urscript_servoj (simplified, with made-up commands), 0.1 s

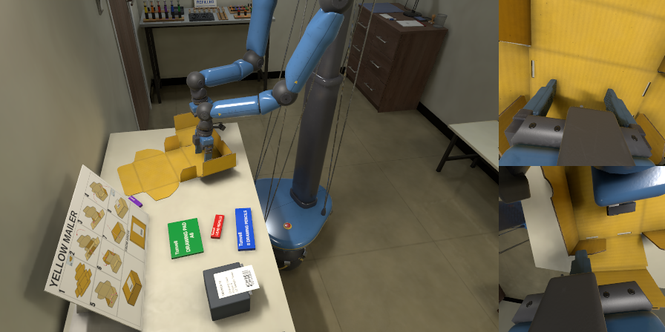R joints -15 5 92 2 -104 -75, 422 -117 89, -12 0 -99, 99 0 -12, 0. L joints -28 15 65 -4 -74 29, 493 12 16, 14 0 -99, 0 -100 0, 93. Torso joints 803. Base. Camera 841 1096 929, -36 -67 -65, -89 46 2
right: servoj([-0.2570, 0.0808, 1.6070, 0.0341, -1.8119, -1.3069])
right: rq_move(255)
left: servoj([-0.4887, 0.2636, 1.1367, -0.0683, -1.2828, 0.5040])
left: rq_move(2)
set_torso([0.803])
set_base([0.000, 0.000, 0.0000])

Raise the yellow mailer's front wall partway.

right: servoj([-0.2444, 0.1252, 1.5330, 0.0359, -1.7939, -1.3200])
left: servoj([-0.4947, 0.2768, 1.0790, -0.0819, -1.2459, 0.5140])
left: rq_move(0)
set_torso([0.802])
set_base([0.000, 0.000, -0.0003])
